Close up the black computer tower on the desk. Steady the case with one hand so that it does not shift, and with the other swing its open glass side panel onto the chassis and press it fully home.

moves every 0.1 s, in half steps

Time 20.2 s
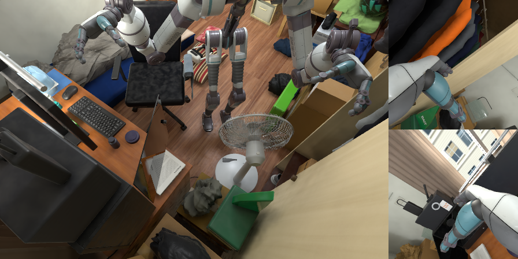C561 R422616392538515409407509463119t521486652i530630654m506630655e441710499 L611618350424511436436500577119t521513652i530370654m506370654e661713459

hold
Rt509505502i500504498m500501500
Rt546532501i502518492m500511498
Rt571569484i504529484m500528494
Rt561599459i506535476m500542485
Rt513605443i506531473m501544475
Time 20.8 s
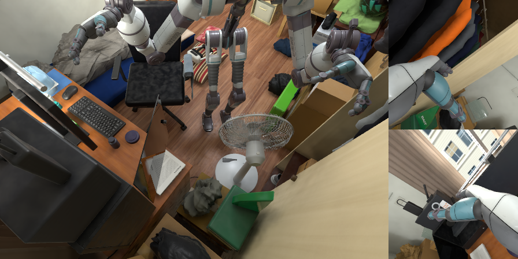C561 R422616392538515409407509463086t595551638i534656640m506659648e440710499 L611619350424511436436500577119t521513652i530370654m506370654e661713459

Rt479576454i504520481m501524483
Rt476536479i501506494m500512489
Rt487510496i499498502m500502498
Rt496490508i491471522m499476517
Rt490473515i489430532m499409521
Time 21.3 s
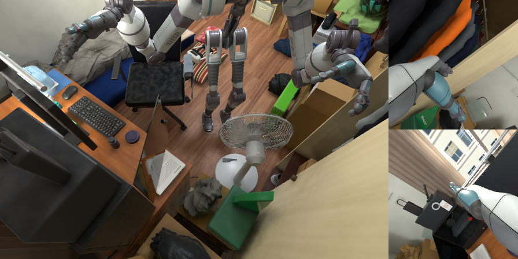C561 R422616392538515409407508463029t576623598i534664634m506680635e440710499 L611619350424511436436500577119t521513652i530370654m506370654e661713459

Rt478456513i491405522m501378479
Rt463447499i497425507m503405444
Rt465456492i500461497m502461446
Rt479475492i501487497
Rt488490496i501496499m501499493
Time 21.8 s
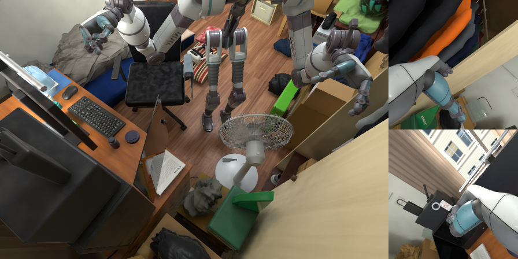C561 R422616392538515409407508463000t538560607i524568656m508555597e441710500 L611619350424511436436500577119t521513652i530370654m506370654e661713459

Rt496498496
R497500495501500503500t497498497i501494498 L494502500499502497500
R495500488503500505500t498499498i500498499 L483508501497504495500
R491502476508498509500t499499499i500497499 L462516500496510492500
R486504464512498514500i500497499 L441524502494514487500
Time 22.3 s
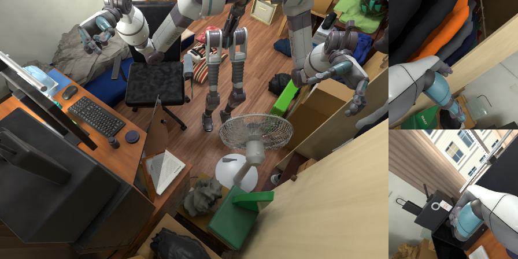C561 R421616390537517409407507463000t530555600i526561654m509554593e438709499 L609620350423512437437502578119t521513652i530370654m506370654e661714459

R479504453515498519500 L420530502493520483500
R478506445517496524500i500499500 L407536502490522480500
R475508440519496527500 L401538502488526479500e508498502
R476510438518496529500 L397542501488526479500e511494497
R476510438518498529500 L397542501488526477500
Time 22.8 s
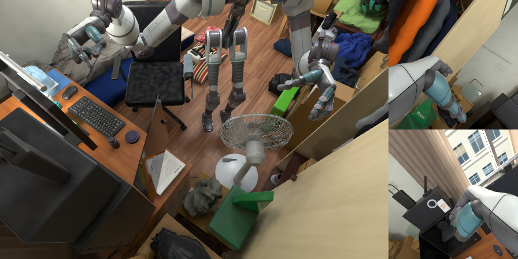C561 R415619376534539415409493460000t530554600i526560654m509554593e424696497 L584629351415521453456519588119t521513652i530370654m506370654e661714460

R476512438519496527500 L397542501488526477500
R476514438519496527500 L397542501488528477500
R475516440519496527500 L395542500488528477500
R475516440518498529500 L395542500490526478500
R475516440518498529500e456434486 L396542498490526478500
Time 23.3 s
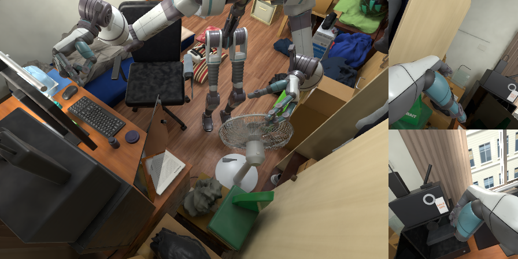C561 R409623361525560424414478454000t530554600i526560654m509554593e412681493 L558641352411535470482535592119t521513652i530370654m506370654e661710453

R473516439518496529500 L395542500488528477500
R473518441519496527500 L395542500488528477500e499464445
R470520442519498527500 L395542500488526477500e490462440
R470520442519498527500 L396540498488526477500
R468518442518496529500 L393540499488526477500
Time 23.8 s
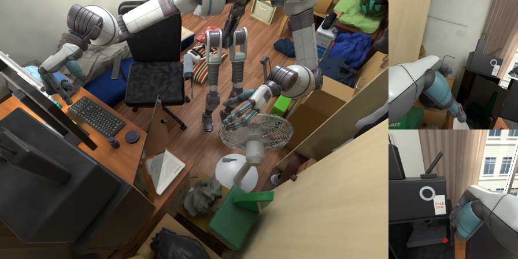C561 R401629346511577437422467447000t530554600i526560654m509554593e403664488 L531652353415550485511545589119t521514652i530370654m506370654e658702440

R468520443518496529500 L391538499488526477500
R467522445518496529500 L393538499488526477500
R466522447519496527500 L395536500488526477500
R467520452517496524500 L399534499490524478500e457446432
R467518458515496524500 L406530499490522480500e453446437
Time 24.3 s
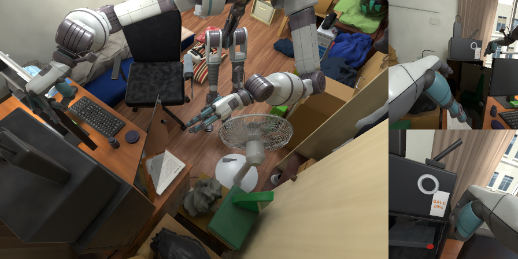C561 R392634333494587451433460437000t530554600i526560654m509554593e397647480 L505662353424565498539548579119t521514652i530370654m506370654e648691423

R471518466512498521500 L418522501492518485500e453454449
R474516471508498515500 L430516503494514487500
R481510479505500510500 L449510503496508492500
R485506487 L464506501
R494504494500500500500 L480504502
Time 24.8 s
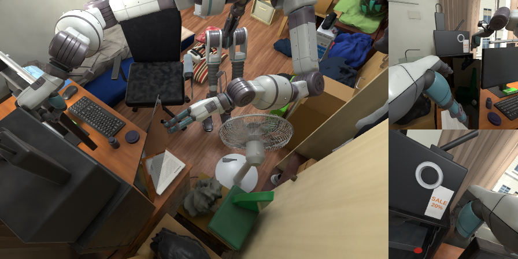C561 R386638327484589457439457433000t530554600i526560654m509554593e395637476 L490667354431572502551547572119t521513652i530370654m506370654e638684414

hold
R500498500
hold
hold
R500502500
R499512496499500502500
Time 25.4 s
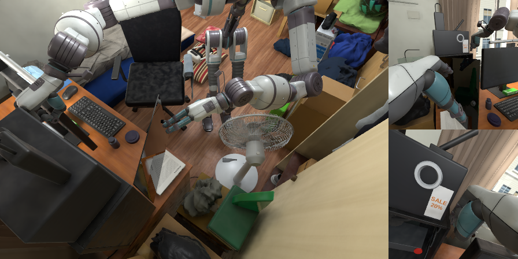C561 R386638326484589457439457434000t530554600i526560654m509554593e395638476 L488667354431572502551547572119t521514652i530370654m506370654e637684414

R499522491
R497528489
R499526491
R499522496
R500520500
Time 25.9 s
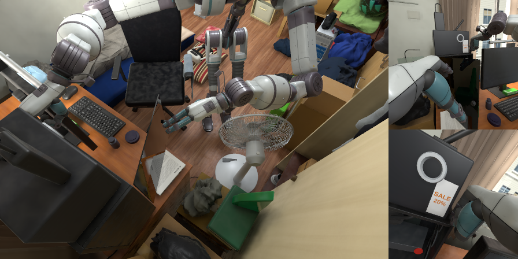C561 R385643324483589457439456434000t530554600i526560654m509554593e395638476 L488667354431572502551547572119t521513652i530370654m506370654e637684414

hold
hold
Ri501497499
R497520497i501496499
hold
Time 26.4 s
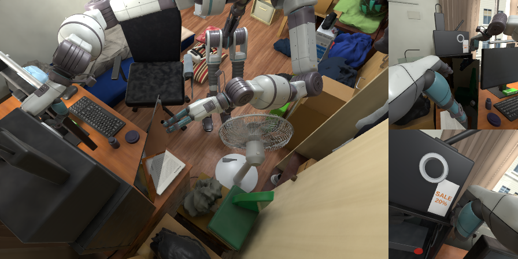C561 R386643324483588456440455434000t530554600i526562654m509554593e395638476 L488667355431572502551547572119t521514652i530370654m506370654e637684415

Ri500495498
hold
hold
R496520501i500497499 L490500499
L479500500
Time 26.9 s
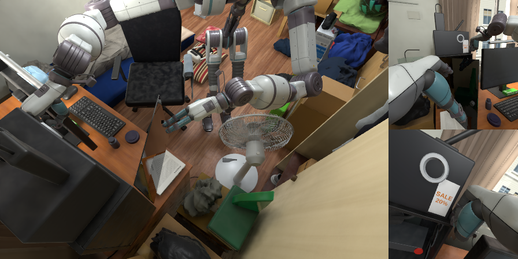C561 R386643324483588456440455434000t530554600i526561654m509554593e395638476 L488667354431572502551548572119t521514652i530370654m506370654e637684414

L464500501
Ri501496499 L449500501498500499500
Ri501495498 L436502496494496500500
L424504488489494501500
Ri501493498 L412506478485492501500e427496491
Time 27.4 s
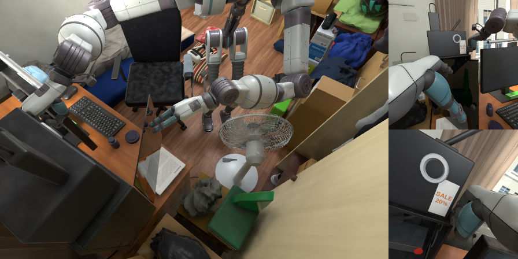C561 R386643324483588456440455434000t530554600i526563654m509554593e395638476 L473667353430572497549551571119t521514652i530371654m506370654e625686414

L405506470480490502500e435468475
Ri501492497 L405506461479488502500e440452466
L408506454479486502500e435448467
Ri501492497 L417506446479486500500e431448472
L422506441477488499500e432450476
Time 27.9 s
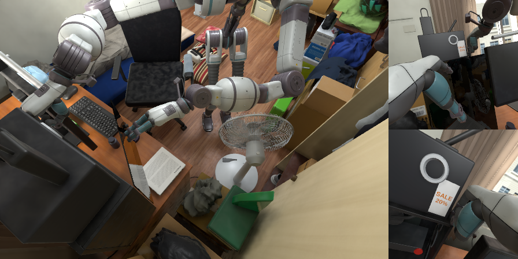C561 R386643324483588456440455434000t530554600i525562654m509554593e395638476 L451668342431569478542563565119t521514652i530370654m506370654e608675406

L435508441479488500500e437456482
Ri501491497 L446508445482488498500e443462488
L460506447482488498500e449470494
L466504447484490497500e452476499
R496522499i501491497 L473508452484490497500e458482501
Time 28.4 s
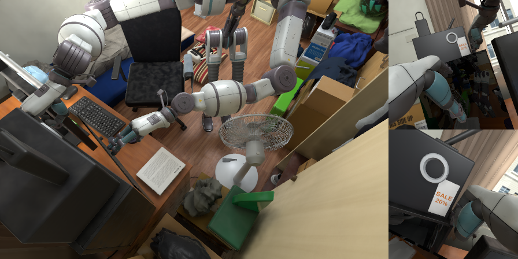C561 R386643324483588456440455434000t530554600i526561654m509554593e395638476 L440669328435565462538572558119t521514652i530370654m506370654e594665403

L477504459486492498500e465482499
Ri501491497 L484506463488492498500e471486499
L488504467490492497500e474490502
Ri502490496 L490504472492494498500e478492503
L491502476492494498500e480492502
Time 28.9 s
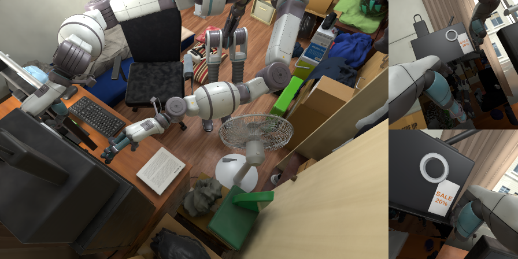C561 R386643324483588456440455434000t529554600i526560653m509554593e395638476 L437669320439563452536576554119t521514652i530370654m506370654e586661403

Ri501492497 L495504477494496498500e485488500
Ri501493498 L492504480e486486498
L492504480e487480496
Ri501492497 L489508482m499494500e487478494
L491510482m498491500e489478494
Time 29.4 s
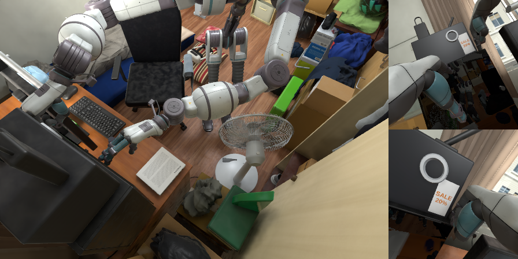C561 R386643324483588456440455434000t530554600i526561654m509554593e395638476 L436668317439560449535579551119t521514652i530371654m507378655e584659403

R495524496i501490496 L492512485m498488500e493484496
L492512485503500497500m498486500e493484496
Lm498484499
Ri502489496 L492512485505500497500m497483499
Lm497481498
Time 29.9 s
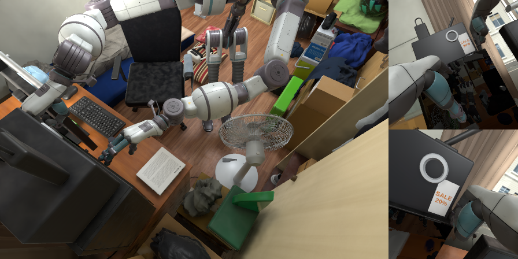C561 R386643324483588455440455434000t530554600i526561654m509554593e395638476 L436668317439560448534579551119t521514652i530370654m506378655e583659403

L495510488m497480498
Ri502489496 L503508499m497479497e514470483
R496516499 L512506510m497478497e531462476
R506498508 L524500524m498480496e548468475
R520478523 L532496538
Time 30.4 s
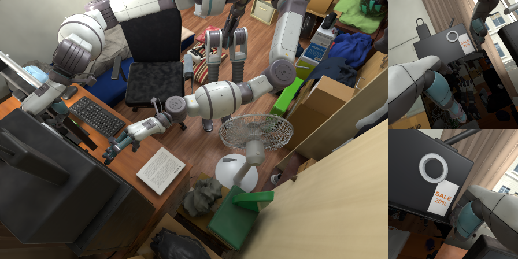C561 R386642325483588456439456434000t529554600i527556653m509554593e395639476 L439669321440561448535578552119t521514652i530370654m503355652e589656400

R541462543i501492497 L537488548m501504500
R561454559i500498499 L540482551m502513502
R573462567i499502501 L539480548m502513503e555490486
R572476563 L535484541m501508502
R556488549i500502501e503518518 L525490527
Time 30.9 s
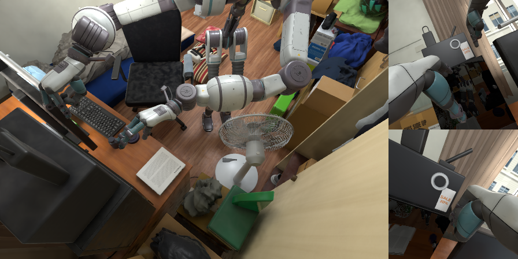C561 R402633340483588456439456434000t529553600i526558653m509554593e397647481 L449665332440561449535578552119t521514652i530370654m505369655e603655397

R540494534 L516496516
R520498517i500501500 L506498508
hold
R500502500
Ri500499500
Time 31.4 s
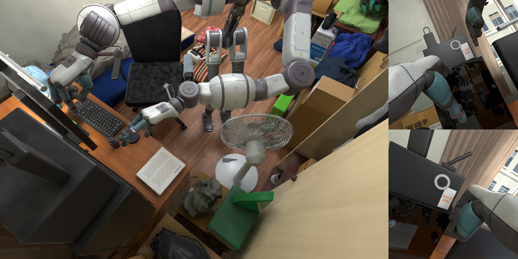C561 R405633343483589457439456434000t530554600i526559653m509554593e397648482 L450664334440562449535578552119t521514652i530370654m505369655e606654397

Ri500500501
hold
hold
hold
hold
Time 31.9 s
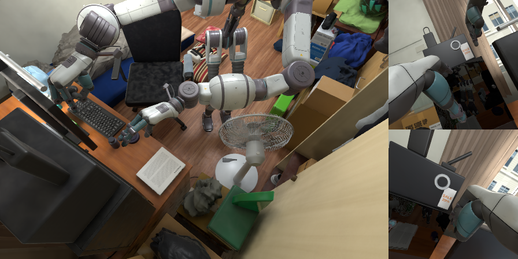C561 R405633343484589457439456434000t530554600i526560654m509554593e397648482 L450664334440562449535578552119t521514652i530370654m505369655e606654397

hold
hold
hold
hold
hold
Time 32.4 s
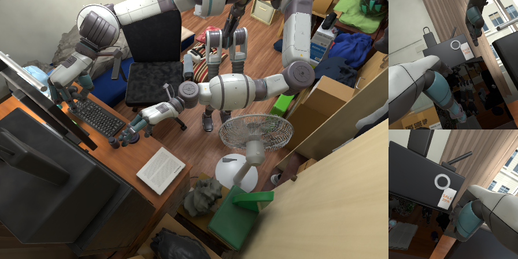C561 R405633343484589457439456434000t530554600i526560654m509554593e397648482 L450664334440562449535578552119t521514652i530370654m505369655e606654397

done
